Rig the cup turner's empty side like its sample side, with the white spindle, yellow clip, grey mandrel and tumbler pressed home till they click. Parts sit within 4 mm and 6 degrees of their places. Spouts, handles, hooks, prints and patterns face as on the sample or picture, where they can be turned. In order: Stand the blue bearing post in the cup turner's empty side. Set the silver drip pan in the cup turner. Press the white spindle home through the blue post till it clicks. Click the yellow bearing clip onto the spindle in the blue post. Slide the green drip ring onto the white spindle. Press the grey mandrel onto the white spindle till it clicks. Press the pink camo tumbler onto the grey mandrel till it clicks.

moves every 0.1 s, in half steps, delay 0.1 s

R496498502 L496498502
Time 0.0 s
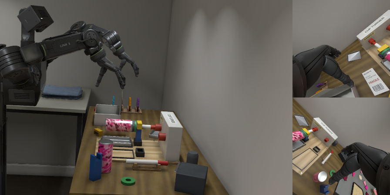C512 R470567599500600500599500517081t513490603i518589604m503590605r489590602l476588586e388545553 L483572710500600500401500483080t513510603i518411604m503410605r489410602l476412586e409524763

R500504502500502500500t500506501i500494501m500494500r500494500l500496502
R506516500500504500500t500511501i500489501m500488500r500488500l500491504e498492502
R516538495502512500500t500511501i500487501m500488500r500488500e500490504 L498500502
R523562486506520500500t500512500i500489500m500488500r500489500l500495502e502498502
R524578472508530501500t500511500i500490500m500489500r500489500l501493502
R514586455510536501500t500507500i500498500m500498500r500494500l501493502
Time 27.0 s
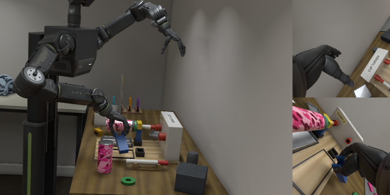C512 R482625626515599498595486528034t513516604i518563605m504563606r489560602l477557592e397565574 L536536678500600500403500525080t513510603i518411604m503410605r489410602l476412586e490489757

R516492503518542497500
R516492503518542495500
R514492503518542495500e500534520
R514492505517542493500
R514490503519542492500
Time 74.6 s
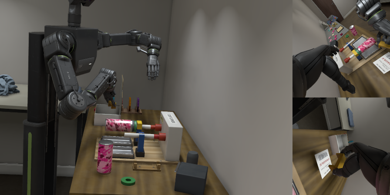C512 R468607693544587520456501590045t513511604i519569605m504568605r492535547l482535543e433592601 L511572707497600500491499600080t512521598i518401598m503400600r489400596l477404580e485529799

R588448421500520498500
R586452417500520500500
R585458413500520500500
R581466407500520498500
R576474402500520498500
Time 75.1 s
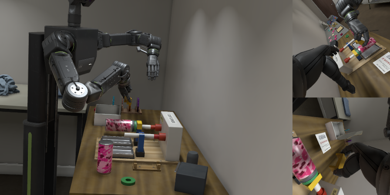C512 R488597675547587513470501595045t511511604i519569605m504569605r492536547l482535543e437580591 L511572707497600500491499600080t512521598i518401598m503400600r489400596l477404580e485529799

R572484396502518498500
R565498390502518498500
R555514387500516498500
R543536390500516498500t506546481
R528558395500514500500
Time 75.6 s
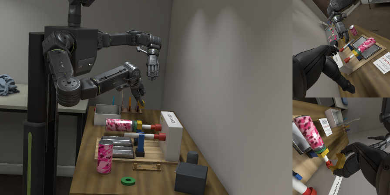C512 R504596651549587508483500599045t511511604i519569605m504569605r492536547l482535543e432573583 L511572707497600500491499600080t512521598i518401598m503400600r489400596l477404580e485529799

R515576411500512500500
R502588430500508500500
R496584456500506498500
R494568476
R495546490
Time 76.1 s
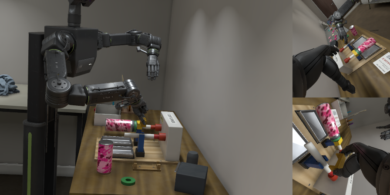C512 R507613635549587505490499600045t512511604i519569605m504569605r492536547l482535543e423574581 L511572707497600500491499600080t512521598i518401598m503400600r489400596l477404580e485529799

R496526496
R498512500
R498504500
hold
hold
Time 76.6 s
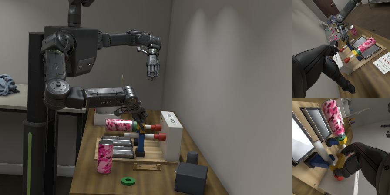C512 R507618634550587505491500600045t512511604i519569605m504569605r492536547l482535543e421576582 L511572707497600500491499600080t512521598i518401598m503400600r489400596l477404580e485529799

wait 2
R498500502
R496504502
R496506502500498500500
R496508500
R496508500
R496510500
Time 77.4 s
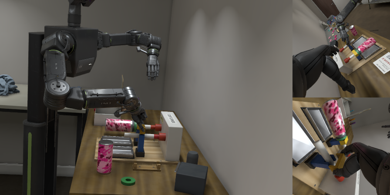C512 R507619634550587505490500599045t512511604i519569605m504569605r492536547l482535543e421577582 L511572707497600500491499600080t512521598i518401598m503400600r489400596l477404580e485529799

R496510500
R498510500
R498510500
R498510502
R498508502
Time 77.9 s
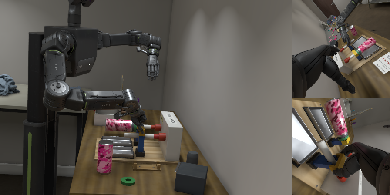C512 R506622634550587505490500599045t512511604i519569605m504569605r492536547l482535543e421578582 L511572707497600500491499600080t512521598i518401598m503400600r489400596l477404580e485529799

hold
hold
hold
R498502500
R498504500
R498510500
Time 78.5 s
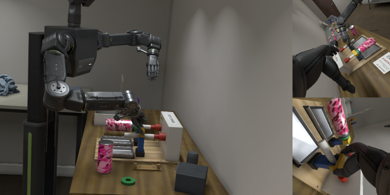C512 R506623634550587505490500599045t512511604i519569605m504569605r492536547l482535543e421578583 L511572707497600501491499600080t512521598i518401598m503400600r489400596l477404580e485529799

R498514500
R498520500t506546481
R498522500
R496526500
R498530500
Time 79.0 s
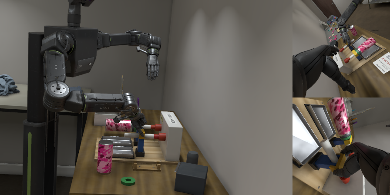C512 R506626634550586505490500599045t511510604i518568605m503568605r492536547l482535543e420579584 L510572707497600500491499600080t512521598i518401598m503400600r489400596l477404580e485529799

R500530500
R500530498
R500530498
R500528498
R502516498
R502506498
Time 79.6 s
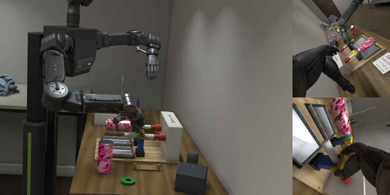C512 R506626634551586505491499600045t508509604i517567605m502567604r492536547l482535543e420580584 L510572707497600500491499600080t512521598i518401598m503400600r489400596l477404580e485529799

R502504498
R500506498
hold
hold
R498504500t504538489i500482497m501481495
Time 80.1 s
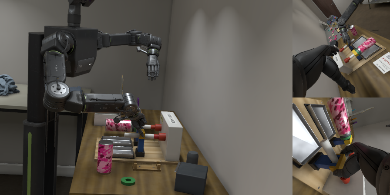C512 R507626634550586505490500600045t510509604i518567605m503567605r492536547l482535543e420580584 L511572707497600500491499600080t512521598i518401598m503400600r489400596l477404580e485529799

R500502500t501514499i500494500m500493499
R500500500t500499500i500501500m499500500
Rt500499500m500501500
R494494500t500499500i500502500m500501500
R488486499t500499500i500502500m500502500
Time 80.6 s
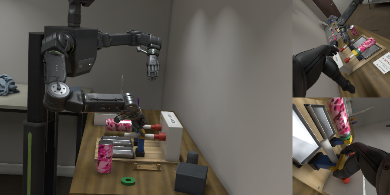C512 R507626634550587505490500599050t510507604i518569605m503569605r492536547l482535543e421579584 L511572707497600500491499600080t512521598i518401598m503400600r489400596l477404580e485529799

R478466496500502500500t501495499i500505500m500505500r500499501l500500501
R469448490500504502500t502491499i501510500m501511500r500499504l500499503
R459438469501512508500t502490500i501513500m501514500r500499503l500499502
R457438441503520514500t501494501i501508500m501509500r500499505l501498503
R463452413506530520500t501498501i501502500m501502500r500499504l501498503
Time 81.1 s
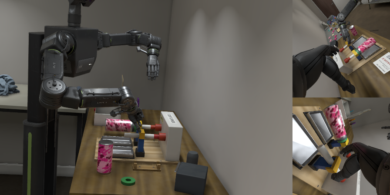C512 R502618632548587504493500600070t512498604i519580605m504580605r492535550l482534545e416575580 L511572707497600500491499600080t512521598i518401598m503400600r489400596l477404580e485529799

R473472394506536524500t500501500i501498500m501498500r500499504
R483494389506538526500r500500502
R491506390506540524500t500501500l500500501
R498516396506540522500r500500501
R500524402506540522500
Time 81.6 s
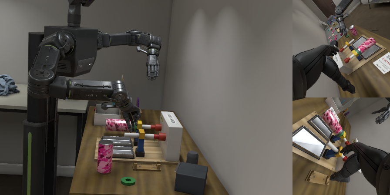C512 R496612610533594497520496598072t512497604i520581605m505582605r492534555l482532549e408564573 L511572707497600500491499600080t512521598i518401598m503400600r489400596l477404580e485529799

R502532406506540522500l500501501
R503540407508542521500
R505548407508542519500e516508505
R505554407508542519500
R505564409505542518500
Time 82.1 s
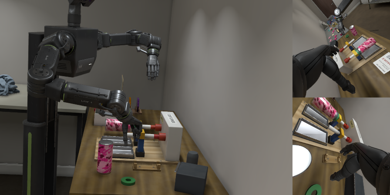C512 R496620588515599496550496587072t512497604i520581605m505582605r492534556l482533550e408564573 L511572707497600501491499600080t512521598i518401598m503400600r489400596l477404580e485529799

R503578413505540518500
R500586426505536514500
R499586442505530512500
R497568466503522508500
R499544486500512504500
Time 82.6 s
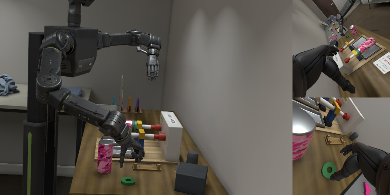C512 R497637569502600500573499568072t512497604i520581605m505582605r492534556l482533550e415571577 L511572707497600501491499600080t512521598i518401598m503400600r489400596l477404580e485529799

R498522498
hold
hold
hold
hold
